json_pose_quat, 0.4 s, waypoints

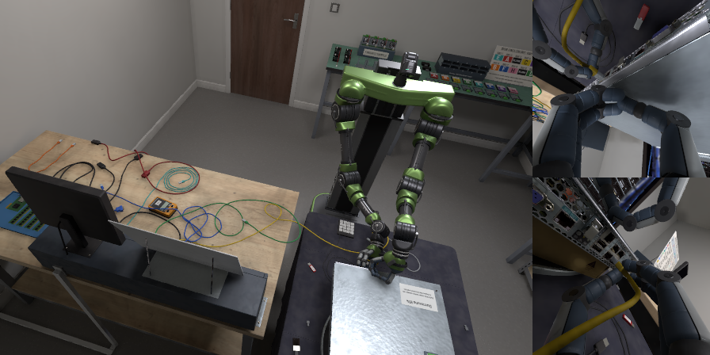R 802 -12 900, 86 -48 17, -41 -46 79, 2, tips 0 -7 142, 12 10 145, -12 16 147. L 853 24 941, 20 -45 -87, 73 66 -17, 0, tips 0 4 128, 12 -5 128, -12 -5 130. Base. Camera 1595 -358 2107, -70 -12 -70, -24 97 8
{"right": {"position": [0.802, -0.012, 0.900], "rotation": [0.504, 0.630, 0.136, 0.575], "gripper": 0.002, "thumb": [0.000, -0.007, 0.142], "index": [0.012, 0.010, 0.145], "middle": [-0.012, 0.016, 0.147]}, "left": {"position": [0.853, 0.024, 0.941], "rotation": [0.182, 0.372, 0.893, -0.173], "gripper": 0.000, "thumb": [0.000, 0.004, 0.128], "index": [0.012, -0.005, 0.128], "middle": [-0.012, -0.005, 0.130]}, "base": [0.000, 0.000, 0.000]}

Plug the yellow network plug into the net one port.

{"right": {"position": [0.805, -0.012, 0.899], "rotation": [0.493, 0.636, 0.148, 0.575], "gripper": 0.000, "thumb": [0.000, 0.007, 0.135], "index": [0.012, -0.010, 0.137]}, "left": {"position": [0.853, 0.025, 0.933], "rotation": [0.181, 0.372, 0.893, -0.175], "thumb": [0.000, 0.003, 0.128], "index": [0.012, -0.004, 0.130], "middle": [-0.012, -0.004, 0.130]}}
